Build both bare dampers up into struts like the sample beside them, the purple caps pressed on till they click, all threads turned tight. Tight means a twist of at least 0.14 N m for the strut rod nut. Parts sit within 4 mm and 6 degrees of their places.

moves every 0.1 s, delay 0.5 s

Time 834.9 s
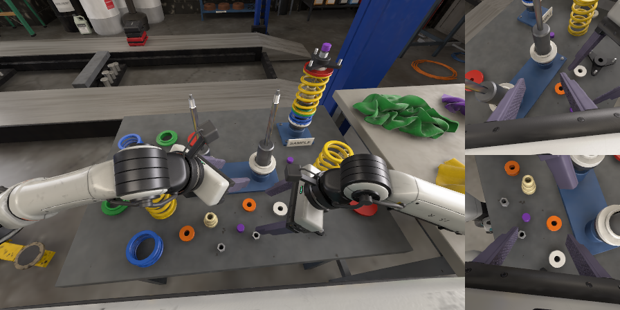C552 R518626296454588514530500595099e618577260 L499603313544577547574500432072e398576275 E497552

R445497485500492507500 L451491522503500497500e468476453
R445497485500494506500 L453493524504499496500e475476456
R446498485500496505500 L456495524505499496500
R447500485500497504500 L465498519505500497500
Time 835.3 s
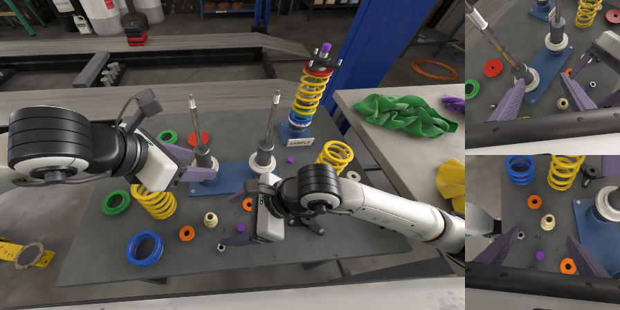C552 R493625289443582507512500599099e603589268 L479592312542579545573500432072e382564266 E497552

R451502487500498504500 L475499514503500498500
R462506490500498504500 L487500508
R474509493
R487506497 L500500500501500500500
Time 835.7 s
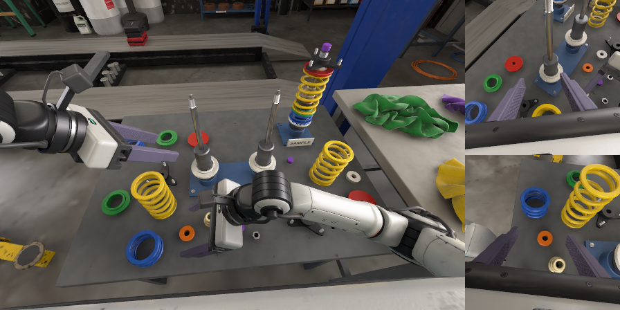C552 R469624283434575499499500600099e584596273 L458587322546575548573499432072e368554246 E497552

R497502499500500501500
hold
hold
hold
